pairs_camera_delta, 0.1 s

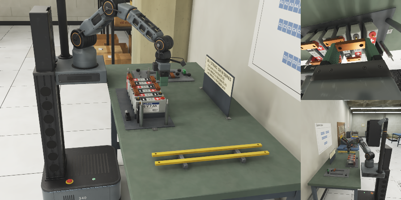R 57 -97 1563, -4 90 43, 20 43 -88, 69. Base. Camera 739, 4 -90 -42

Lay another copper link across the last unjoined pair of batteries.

position x=-6 y=+26 z=-26 rotation rx=-0.2 ry=+0.0 rz=+0.0 grip=-10 | base forward=+0 left=+0 turn_left=+0.0
